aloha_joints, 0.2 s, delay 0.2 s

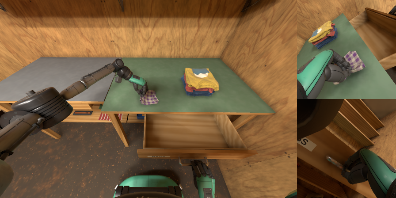R joints 12 52 -100 93 -93 -103 138, 239 -230 691, 88 -1 -48, 48 1 88, 0, tips 16 39 123, 21 52 125, 4 50 125, -12 55 121, -28 54 110. L joints 76 20 -71 50 108 -70 -66, 589 45 847, -9 -9 -99, -6 99 -8, 0, tips 15 -44 124, 24 -54 126, 4 -55 124, -13 -49 121, -28 -51 109. Torso joints 243. Base. Head 0 40. Camera 139 1 1294, 68 0 -74, 0 -100 0
[1.324, 0.349, -1.238, 0.879, 1.880, -1.230, -1.145, 0.00, 0.015, -0.044, 0.124, 0.024, -0.054, 0.126, 0.004, -0.055, 0.124, -0.013, -0.049, 0.121, -0.028, -0.051, 0.109, 0.201, 0.913, -1.747, 1.629, -1.627, -1.802, 2.402, 0.00, 0.016, 0.039, 0.123, 0.021, 0.052, 0.125, 0.004, 0.050, 0.125, -0.012, 0.055, 0.121, -0.028, 0.054, 0.110, 0.243, 0.000, 0.000, 0.000, 0.001, 0.701]

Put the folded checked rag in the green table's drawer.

[1.364, 0.362, -1.251, 0.933, 1.889, -1.237, -1.083, 0.00, 0.020, -0.072, 0.108, 0.019, -0.035, 0.117, 0.004, -0.050, 0.122, -0.013, -0.049, 0.122, -0.028, -0.051, 0.109, 0.198, 0.915, -1.748, 1.632, -1.628, -1.810, 2.420, 0.00, 0.016, 0.064, 0.111, 0.020, 0.042, 0.120, 0.004, 0.045, 0.122, -0.012, 0.053, 0.120, -0.027, 0.047, 0.107, 0.242, 0.000, 0.000, 0.000, 0.001, 0.702]
